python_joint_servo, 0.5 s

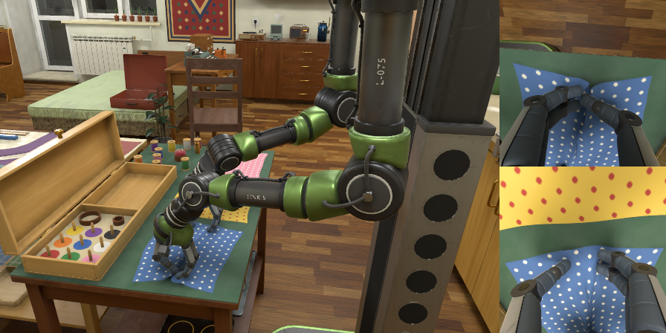R joints -30 -9 90 -27 -49 -135, 418 -69 777, 0 0 -100, -100 5 0, 37, tips 0 -26 145, 12 30 147, -12 27 147. L joints -18 -12 92 -14 -42 -158, 427 130 775, 0 0 -100, 100 -5 0, 0, tips 0 5 139, 12 -9 143, -12 -8 143. Torso joints 726. Base. Camera 173 804 1371, 11 -90 -42, -99 -13 1
right.servo_j([-0.523, -0.160, 1.572, -0.476, -0.857, -2.351])
right.gripper.move(0.037)
right.move_thumb(0.000, -0.026, 0.145)
right.move_index(0.012, 0.030, 0.147)
right.move_middle(-0.012, 0.027, 0.147)
left.servo_j([-0.306, -0.211, 1.610, -0.248, -0.730, -2.754])
left.gripper.move(0.000)
left.move_thumb(0.000, 0.005, 0.139)
left.move_index(0.012, -0.009, 0.143)
left.move_middle(-0.012, -0.008, 0.143)
torso.move(0.726)
base.move(0.000, 0.000, 0.000)

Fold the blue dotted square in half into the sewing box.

right.servo_j([-0.522, -0.162, 1.566, -0.483, -0.845, -2.345])
right.gripper.move(0.010)
right.move_thumb(0.000, -0.023, 0.145)
right.move_index(0.012, 0.023, 0.146)
right.move_middle(-0.012, 0.023, 0.146)
left.servo_j([-0.305, -0.211, 1.608, -0.248, -0.728, -2.755])
left.gripper.move(0.007)
left.move_thumb(0.000, 0.013, 0.144)
left.move_index(0.012, -0.013, 0.145)
left.move_middle(-0.012, -0.013, 0.146)
